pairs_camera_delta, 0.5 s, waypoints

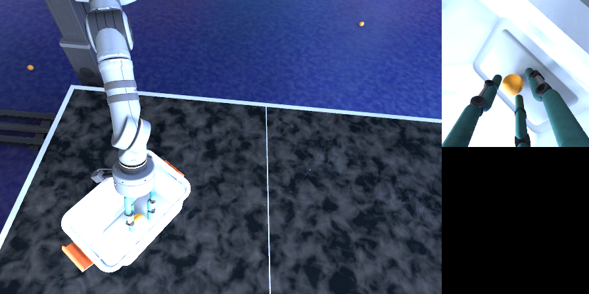R -238 202 785, -13 78 61, -71 -50 50, 52. Camera 1582, 6 -51 -86

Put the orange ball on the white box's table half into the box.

position x=+17 y=-98 z=-76 rotation rx=+0.0 ry=+0.0 rz=+0.0
